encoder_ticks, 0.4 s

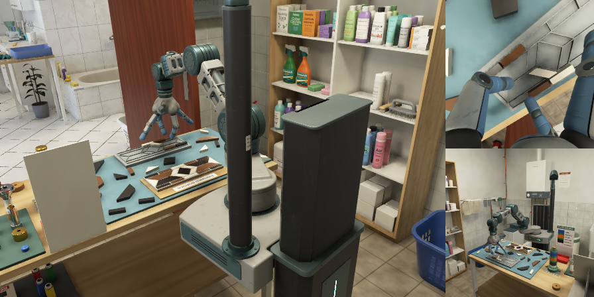R joints 36 -29 43 71 -3 66 -5, 675 -141 921, 0 2 -100, 100 2 1, 33, tips 0 -26 157, 124 0 138, 0 26 157, -124 0 139. Torso joints 586. Base. Camera -562 653 1510, 68 -60 -42, -67 -74 -3
2453,1716,2535,2857,2012,2798,1996,33,0,-26,157,124,0,138,0,26,157,-124,0,139,586,0,0,2048

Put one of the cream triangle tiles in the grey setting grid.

2609,1597,2377,3127,2041,2691,1723,34,0,-27,157,123,0,139,0,27,158,-124,0,138,586,0,0,2048
